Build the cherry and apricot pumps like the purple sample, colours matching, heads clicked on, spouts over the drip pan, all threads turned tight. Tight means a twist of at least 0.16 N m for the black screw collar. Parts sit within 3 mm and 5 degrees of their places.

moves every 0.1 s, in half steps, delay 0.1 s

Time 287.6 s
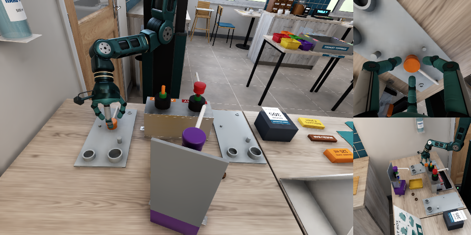C538 R448615379500600500475500597054t500465652i531518653m469518652e487546443

hold
hold
Rt500501500i498499500
Rt500504500i496497500m504498500
Rt500504500
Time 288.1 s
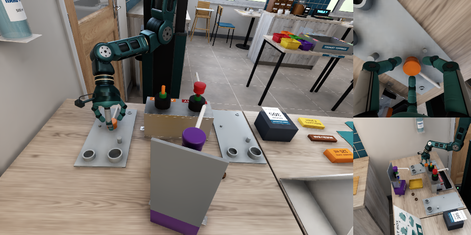C538 R448615379500600500475500597053t500465652i530517653m469518652e487546443

Rt500504500i496497500
Rt500504500i496497500m504498500
Rt500504500i496497500m504498500
Rt500504500i496497500
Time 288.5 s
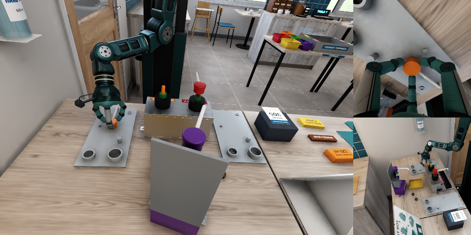C538 R448615379500600500475500597042t500471652i525514653m474515652e487546443

Rt500504500i495497500m504498500
Rt500499500i499500500m501500500
Rt500507497i490494495m510494496
Rt500517493i478487488m521488489
Rt500526487i469482479m531482480
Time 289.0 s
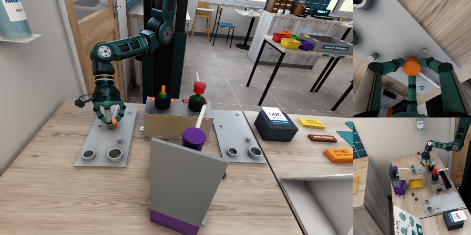C538 R448615379500600500475500597036t500473652i522512652m477513652e487546443

R500498500i470483480m530483481
R502480500t500520491i475486485m524486486
R504456500500502500500t500516493i479488488m521488489
R516430500500504500500
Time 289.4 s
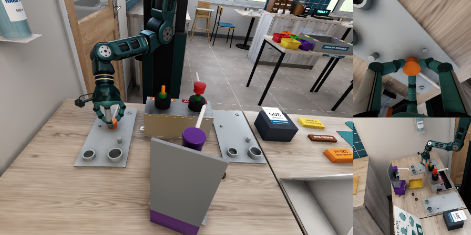C538 R448614379500600500475500597033t500475651i521512652m478513651e488546444

R534414502500508500500
R551408502500508500500t500518492i478487487m522487488
R561410503500506500500t500520491i475485485m525485486
R567414503502504500500t500522489i472484482m528483483
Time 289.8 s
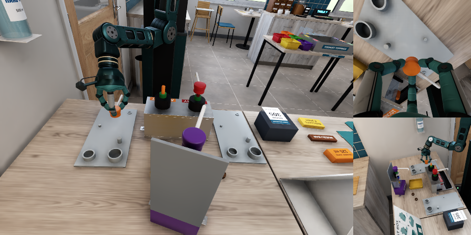C538 R454598379500600500479500598034t500475651i521512652m477513651e492546448

R569418504502504500500t500524489i471483481m529483482
R571420504500504500500m529483482
R575422504m529483482
R579426503
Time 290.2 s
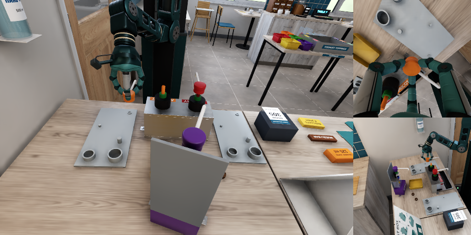C538 R468580380499600500482500598033t500475651i521512652m478513651e495546451

R581430503502498498500
R585436503502494498500
R585446503502492498500
R571474502
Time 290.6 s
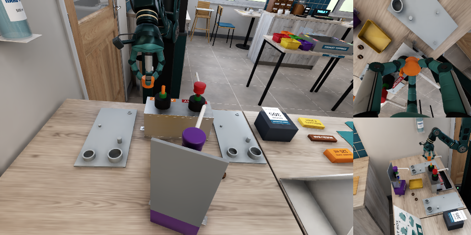C538 R485565381499600500481500598033t500475651i521512652m478513651e495546450

R549504503
R525516503t500522489i472484482m528483483
Rt500516493i479488489m521487489
Rm521487489
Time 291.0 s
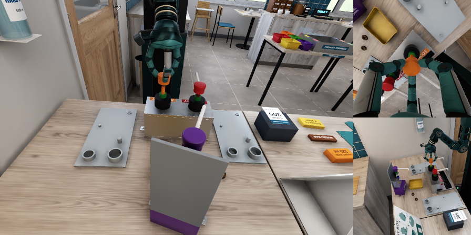C538 R496564381500600501478499598033t500475651i521512652m478513651e495546450

R500500498m521487489
Rm521487489
R500500500
R498504500498498500500
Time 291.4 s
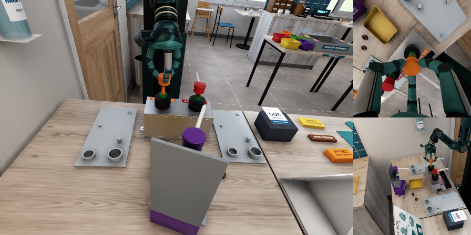C538 R496564381500600501478500598034t500475651i521512652m478513651e495546450

R496510500
R496514500500498500500
R498518500
R500520500
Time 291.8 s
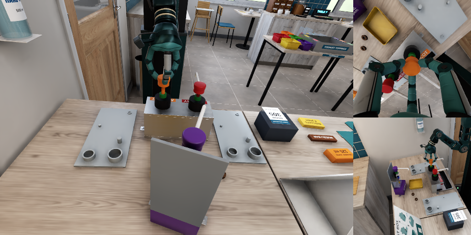C538 R496566381500600500477500597034t500475651i521512652m478513651e495546452

R500520500
R500522502t500519492i476486487m524485487
R500522500t500521490i473485484m526484484
R500524500t500524488i471483481m529482482
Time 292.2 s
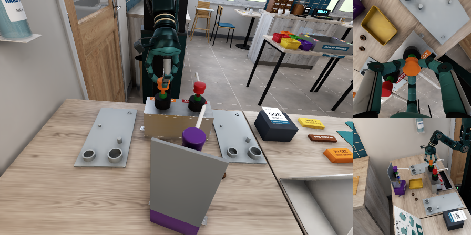C538 R496568381500600499477501597034t500475651i521512652m477513651e495546454

R500528500
R500532500
R500530500
R500530502
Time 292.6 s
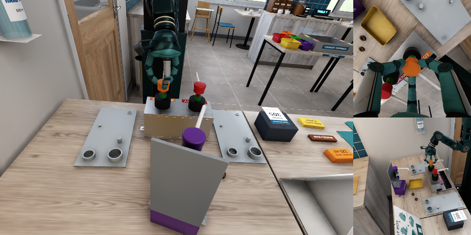C538 R496570381500600499477501597033t500475651i521512651m477513651e495546455

hold
R500518500
R500504500
R500500500
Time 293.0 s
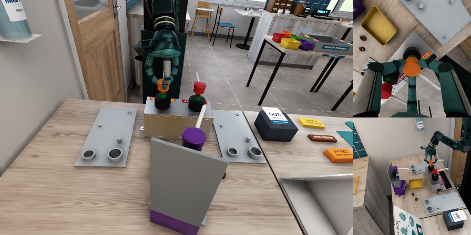C538 R496570381500600498477502597033t500475651i521512651m478513650e495546455

hold
hold
hold
Rt500514494i481489490m519489491
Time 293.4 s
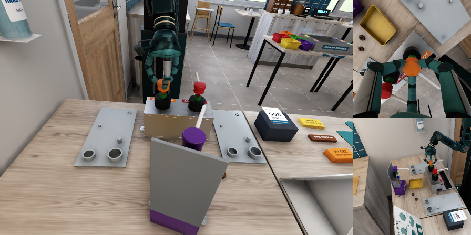C538 R496570381500600500477500597033t500475651i521512651m478513651e495546455

R500504498t500502499i496498499m504498499
Rt500499500i501500500m499500500
Rt500499500i501501500m499501500
R500502500t500499500i501501500m499501500
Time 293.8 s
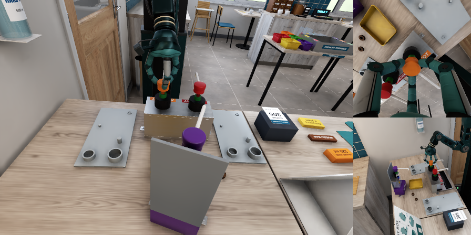C538 R496570381500600500477500597036t500473651i522513652m476514651e495546455

R500498500t500498500i502501500m498501500
R500478500t500493500i507504500m495503500
R498456496498500500500t500492501i507504501m494504501
R483438478494500501500t500495501m496502501
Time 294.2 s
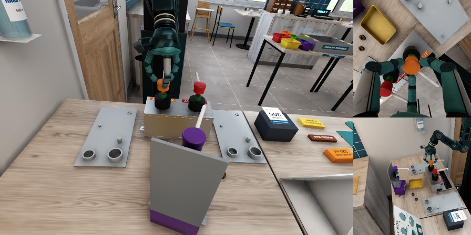C538 R495565381500600500477501597049t500467651i528516652m471516652e495546452

R467432457488502499500
R455434443484502500500
R451440437484502500500
R451444435484500500500
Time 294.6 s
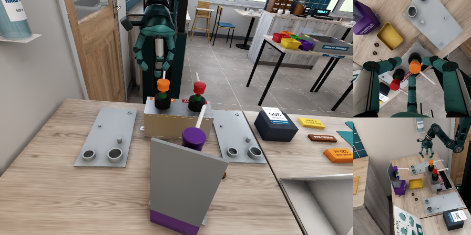C538 R489553372500600491478509597053t500465652i530517653m470517652e493546441

R453448439484498500500
R460458450486498502500
R470470463490500501500
R486484481
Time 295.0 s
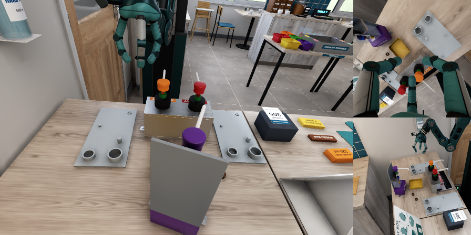C538 R479543360500598481477519596053t500465652i530517653m470517652e488543428

R495496494498500500500
hold
hold
hold
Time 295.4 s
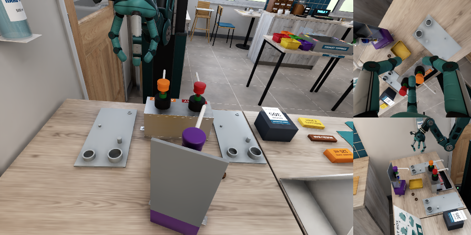C538 R478542359500598479477520595053t500465652i530517653m470517652e487542425

hold
hold
hold
hold
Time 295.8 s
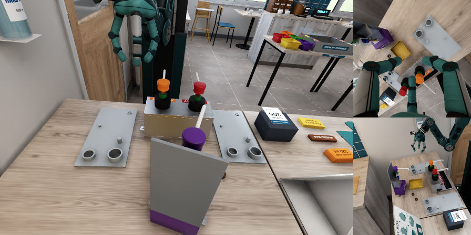C538 R478542359500598479477520595053t500465652i530517653m470517652e487542425

hold
hold
hold
hold
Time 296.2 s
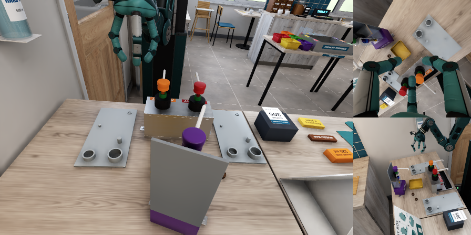C538 R478542359500598479477520595053t500465652i530517653m470517652e487542425

done
